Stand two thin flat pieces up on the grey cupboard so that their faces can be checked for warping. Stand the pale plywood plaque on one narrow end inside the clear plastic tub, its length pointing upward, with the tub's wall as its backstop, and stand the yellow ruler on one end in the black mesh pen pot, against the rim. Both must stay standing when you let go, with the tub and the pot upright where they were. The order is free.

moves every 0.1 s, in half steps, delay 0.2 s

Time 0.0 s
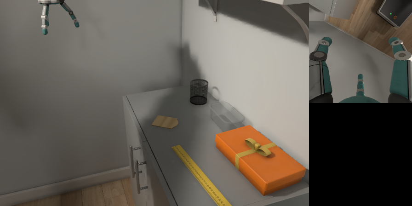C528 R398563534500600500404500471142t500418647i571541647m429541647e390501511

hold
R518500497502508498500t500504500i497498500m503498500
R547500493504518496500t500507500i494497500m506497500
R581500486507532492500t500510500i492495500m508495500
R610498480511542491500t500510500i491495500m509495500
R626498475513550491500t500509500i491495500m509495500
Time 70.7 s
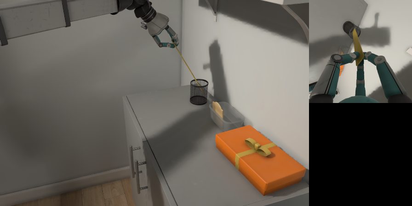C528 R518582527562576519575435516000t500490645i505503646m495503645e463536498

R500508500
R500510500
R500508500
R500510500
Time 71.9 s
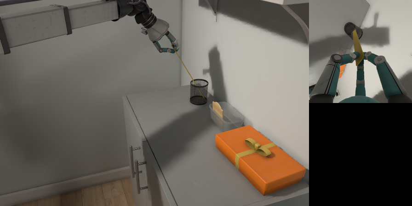C528 R518588527562576519575435516000t500490645i505503646m495503645e463541498

R500506500
R500506500
hold
R500504500
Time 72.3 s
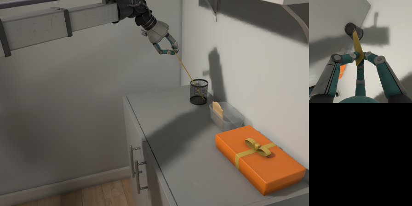C528 R518590527562576519575435516000t500490645i505503646m495503645e463543498

R500498500
hold
hold
hold
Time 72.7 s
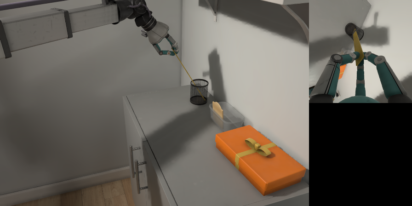C528 R518590527562576519575435516000t500490645i505503646m495503645e463544498

hold
Rt500509495i487492491m512493491
Rt500500501i501500500m499500500
Rt500499500i502500500m498500500
Ri502500500m498500500
Rt500500499i502500499m498500499
Rt500500499
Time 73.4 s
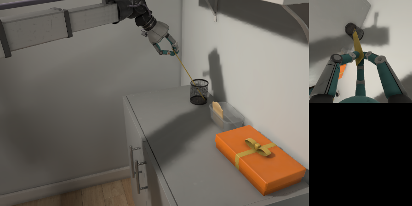C528 R518590527562576519575435516003t500488646i506504646m493504646e463543498

Rt500496500i505502500m495502500
Rt500489500i512506500m489506500
Rt500484501i514508501m486508501
Rt500485501i514508501m487508501
Rt500488501i512507501m489507501
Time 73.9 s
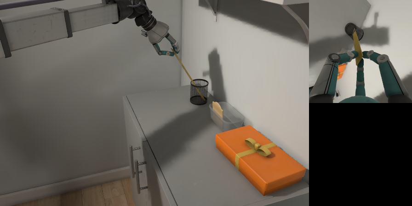C528 R518590527562576519575435516014t500483645i511506646m488506645e463543498

Rt500490501i510506501m491506501
Rt500489500i509506500m491506500
Rt500491500i508505500m492505500
Rt500495500
